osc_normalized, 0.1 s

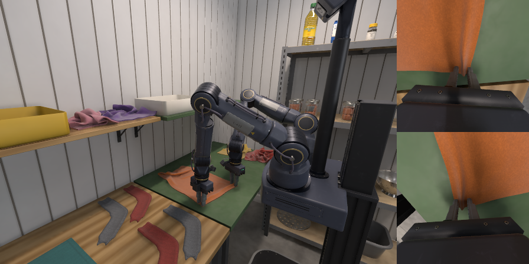R 353 -5 15, 0 0 -100, 95 -31 0, 21. L 407 246 15, 0 0 -100, -98 19 0, 21. Base. Camera -39 904 585, 56 -79 -27, -82 -58 1

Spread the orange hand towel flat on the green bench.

[0.009, -0.001, 0.000, 0.003, -0.003, 0.000, 0.72, 0.006, -0.003, 0.002, 0.000, 0.000, 0.000, 0.69, 0.000, 0.000, 0.000]
